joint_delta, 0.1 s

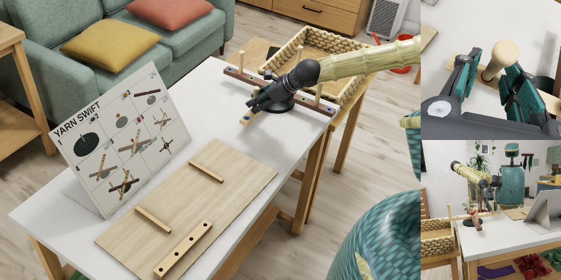R joints 127 53 46 113 81 31 35, 815 -220 98, 58 35 -73, 50 -86 -1, 38. Torso joints 494. Base. Camera -99 581 1051, 61 -41 -68, -55 -83 1

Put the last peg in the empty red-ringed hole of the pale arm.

R506504500504505504496512 B500500500
